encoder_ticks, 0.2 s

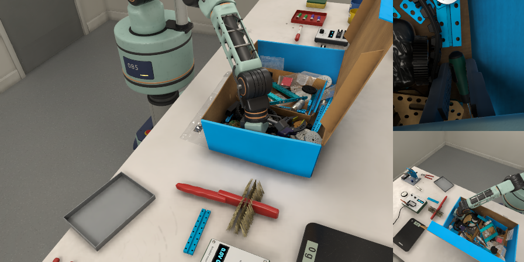R joints -65 73 -24 48 25 46 132, 503 653 5, 22 19 -96, 97 4 23, 18. Torso joints 69. Camera 1217 836 760, -66 -36 -66, -43 90 -6
1310,2883,1769,2599,2330,2568,3547,18,69

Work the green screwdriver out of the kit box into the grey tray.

1311,2892,1764,2562,2327,2594,3560,9,69
